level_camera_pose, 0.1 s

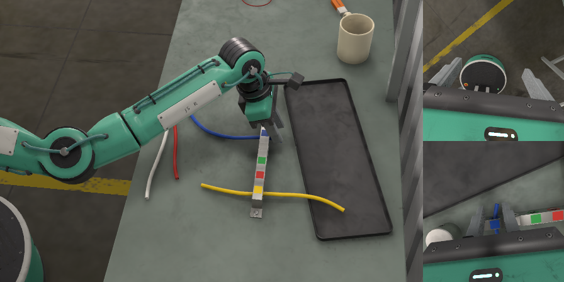R 93 1058 937, 35 93 -5, -14 0 -99, 31. L -386 919 1375, 0 100 0, 60 0 -80, 110. Camera 1107, -3 76 65, 100 4 0
R523764484535593495486500401031 L404730594500600500560500420110

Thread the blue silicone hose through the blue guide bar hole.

R523769484538592495486500401031 L403730594500600500560500420110
